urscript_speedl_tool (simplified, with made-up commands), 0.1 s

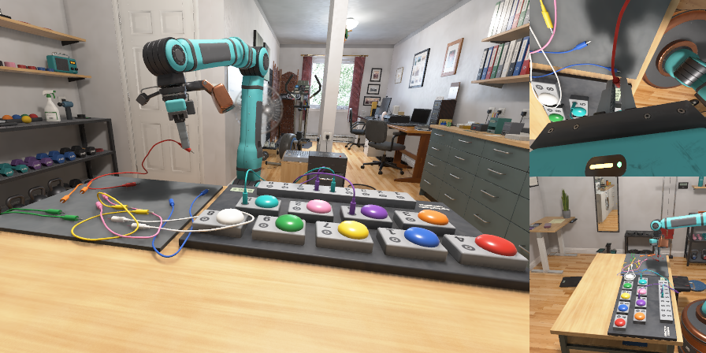R -221 129 721, 15 99 6, -28 -1 96, 11. Base. Camera 289, 1 29 96, 100 -3 0

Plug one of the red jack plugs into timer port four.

speedl(in_tool([-0.202, -0.123, -0.014, -0.01, 0.51, -0.19]), a=5)
rq_move(255)
set_base([0.000, 0.000, 0.00])
